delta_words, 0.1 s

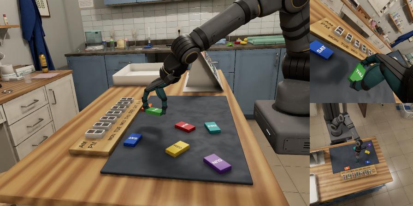R -13 267 672, 2 100 1, -82 1 57, 52, tips 13 10 105, 20 76 107, 5 74 105. Base. Camera 332, -2 34 94, 100 6 0

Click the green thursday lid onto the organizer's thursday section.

R left 82 away 40 ccw 15 tipleft 1 close 15t500526495i500494500m500480496 B500500500
